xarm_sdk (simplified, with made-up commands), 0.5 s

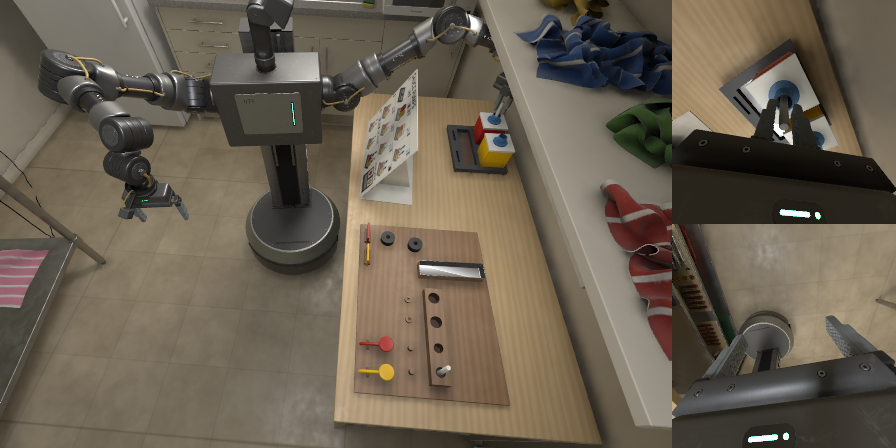R 511 -300 153, 0 0 -100, 0 -100 0, 110. L 93 849 165, 1 0 -100, 79 62 0, 22. Base. Camera 1082 144 949, -54 6 -84, 7 100 2
right.set_servo_cartesian([510.7, -300.0, 153.0, -180.0, 0.0, 0.0])
right.set_gripper_position(850)
left.set_servo_cartesian([93.1, 849.2, 165.4, 179.8, 0.4, 128.0])
left.set_gripper_position(171)
base.move(0.0, 0.0, 0.0)

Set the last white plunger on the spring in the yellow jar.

left.set_servo_cartesian([93.2, 848.9, 197.1, 179.7, 0.4, 128.0])
base.move(-0.2, 0.0, 0.0)
